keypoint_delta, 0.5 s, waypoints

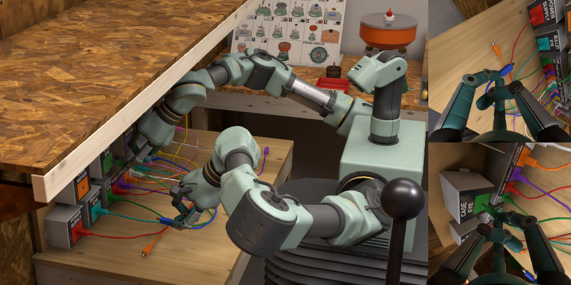R -212 719 1440, -62 79 -2, 73 56 -40, 12, tips 0 28 100, 7 1 143, -7 0 143. L -92 766 1251, -56 81 19, -77 -59 24, 13, tips 0 -28 100, 6 -3 143, -7 -4 143. Base. Camera 846, 0 42 91, 100 1 0

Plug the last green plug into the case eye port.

R491505497508506494490493504t500500500i491499495m509499495 L500500500510508497490492503t500500500i491502496m509500495 B500500500
